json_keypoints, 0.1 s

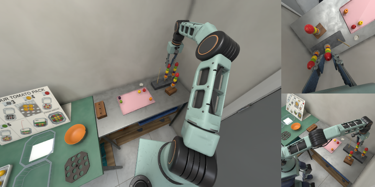R 699 0 237, 8 2 -100, -26 97 0, 29. Camera -6 145 716, 60 8 -79, 14 -99 0
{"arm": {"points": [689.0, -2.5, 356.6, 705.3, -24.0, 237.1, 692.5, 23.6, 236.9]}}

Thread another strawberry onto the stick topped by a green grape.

{"arm": {"points": [688.7, -2.5, 349.5, 706.8, -29.8, 230.1, 690.9, 29.4, 229.9]}}
